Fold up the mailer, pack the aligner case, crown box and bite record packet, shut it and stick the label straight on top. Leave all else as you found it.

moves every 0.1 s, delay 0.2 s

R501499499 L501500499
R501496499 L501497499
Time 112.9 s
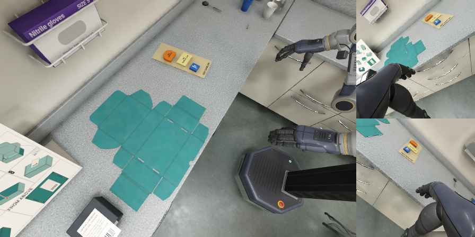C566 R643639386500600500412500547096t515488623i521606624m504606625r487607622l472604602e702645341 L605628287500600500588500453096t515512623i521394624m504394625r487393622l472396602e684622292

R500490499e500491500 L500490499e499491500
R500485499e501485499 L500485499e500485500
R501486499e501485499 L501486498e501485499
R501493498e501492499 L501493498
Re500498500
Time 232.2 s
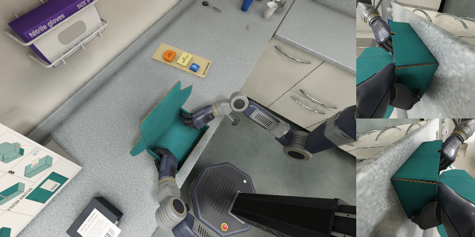C566 R522667323442569543441501419005t509534624i522554626m505554625r488557621l473553609e629646288 L490667277441570540444499417007t513460623i521440624m504438624r487439622l472438609e557644185

R503496503500500502500t500499500i500501500m500501500r500501500l500501500 L496496505502504502500t501493498r500502499
R502495503t500498500i500502500m500502500r500502500l499502500 L496494505t500498499i500501500r500501500
R501495501t500501500i500499500m500500499r500501500l500500499 L499495503t499501500i500499500m500499500r500499500l500499500
R500496499t500499500i500501500m500501500r500501500l499501500 L502496501t500503500i500498500m500498500r500498500l500498500
Rt501495499i500507499m500506500r500506500l500506500 Lt500503500i500497500m500496500r500496500l500496500
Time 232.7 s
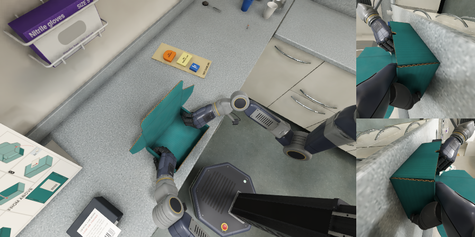C566 R522666324442569543441500419009t509532624i521556626m505556625r488558621l473555609e629646287 L489666278441569542441499419007t514461623i521439624m504438624r487439622l472438609e553643183

Rt503489499i500518499m500512500r500511501l499512501 Lt500504500i500496500m500495500r500495500l500495500
Rt504491499i500513499r500509501 Lt500509501i500496501r500494500l500493500
Rt504497500i500506500l500509500 L501500500t501509501i500497501m500498501
Rm499503500l500507500 Lt501508501i500497501
hold
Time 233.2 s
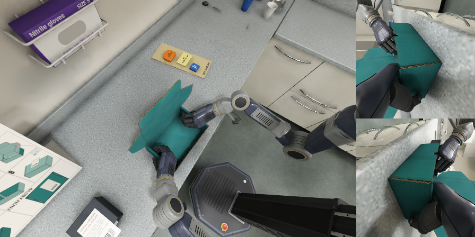C566 R522665324441568543441500419031t513523624i522570625m505567625r488568622l473566610e629646287 L489665279441568543441500419022t514470624i521434625m504432625r487432622l473430609e553643183

hold
hold
hold
R502480499500501500500 L501480501500501500500
R503461500500502500500r500501500 L500461502
R504454501499504500500 L500456501500500499500
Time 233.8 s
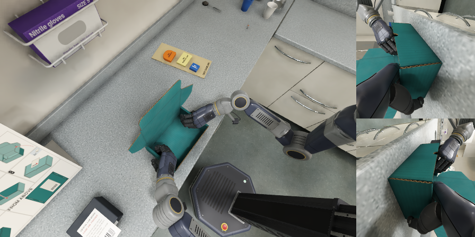C566 R522664324441568543441500419029t514525624i521569625m504568625r488568622l473571609e628646288 L489664279441568543441500419027t515474624i521432625m504432625r487431622l473429609e551642183

R504455502498506499500t501498500i500502500m500503500r500503500l500503500 L498459498500498497500
R506456506495509499500 L495463492501493493500
R507457509491513499500t500496500i499504500m500504500r500504500l500504500 L492468487501489489500
R508458511490516499500e482496527 L490472486501487488500
R508458511490517499500t500496500i500505500m500504500r500504500l500504500 L489475489501486488500
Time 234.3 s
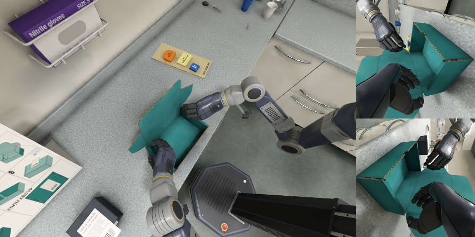C566 R524640326447571546432496427033t515523624i522570625m504571625r487571622l473574609e621646296 L487642277444573540447505416027t515474624i521432625m504432625r487431622l473429609e538637180

R508461511490516498500i500503500 L488478493501486488500
R507465510490516498500t500496500i500504500m500504500r500504500l500504500 L488479496501486488500e478487500
R504478508490516499500 L488480498501486487500
R501491507490516499500t500496500i500504500m500504500r500504500l500504500 L488480498501486487500
R500497506490516499500 L487480497501486488500
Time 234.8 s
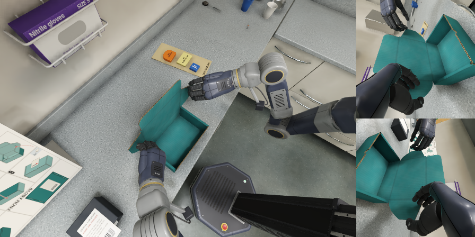C566 R528619332465583544411486456044t515517624i521576625m504577625r487577622l473579610e609641310 L480629272455585527476517405027t515474624i521432625m504432625r487431622l473429609e527631179

R500497506490516499500t500496500i500504500m500504500r500504500l500503500 L487480497501485488500
R501497507490516499500t500496500i500503500r500503500l500503500 L488480498501485488500
R501498507490516499500t500496500i500504500m500503500r500503500l500503500 L488481498501486488500
R500498507490516499500t500496500i500503500m500503500r500503500l500503500 L487481497501486488500
R500498507490515499500t500497500i500503500m501504500r500503500l500503500 L487481497501486488500
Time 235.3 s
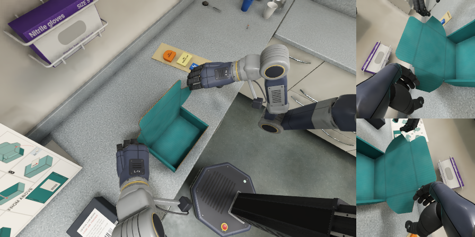C566 R528618335479590537403483484053t515513624i521581625m504581625r487582622l473584610e603639313 L474620270468593519504522402027t515474624i521432625m504432625r487431622l473429609e517624182

R500499509490515498500t500496500i500503500m501504500r500504500l500503500 L489483498501486488500
R500503512491516498500i500503500l500503500 L492487498500487488500
R499515522491516499500t500496500i500504500m500503500r500504500l500503499 L494491498500487489500
R498526532490516499500m500503500 L496493499501489490500
R499531537490516499500t500496500i500504500m500504500r500504500l499504499 L498496500501493494500
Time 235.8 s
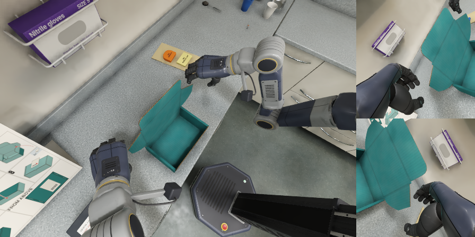C566 R528619341491597524402487517063t515508624i521586625m504586625r487586622l473589609e599637315 L468611269487598515534519408027t515474624i521432625m504432625r487431622l473429609e509616185

R498532538491516499500
R498532537491516499500t500496500i500504500m500504500r500504500l499506498
R498530535491515499500
R499523527493512500500t501497500i500503500m500503500r500503500
R499515518496508500500
